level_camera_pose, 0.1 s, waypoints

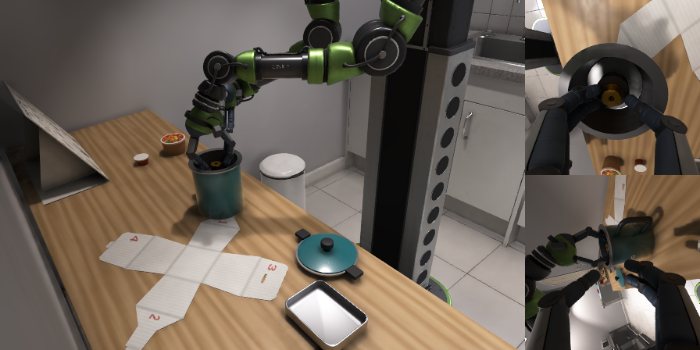R -141 445 1052, -5 34 -94, 2 94 34, 34, tips 0 -26 145, 12 25 147, -12 25 146. L -154 482 889, 8 100 4, -90 9 -43, 34, tips 0 26 145, 12 -25 146, -12 -25 146. Base. Camera 1440, -4 51 86, 100 7 0
R465611513495534406502594534034t500500500i500500500m500500500 L461620472508600504410509457034t500500500i500500500m500500500 B500500500

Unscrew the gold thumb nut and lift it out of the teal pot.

R465611513494534406502594534034t500501500 L462621472509600504410510457033m500502500
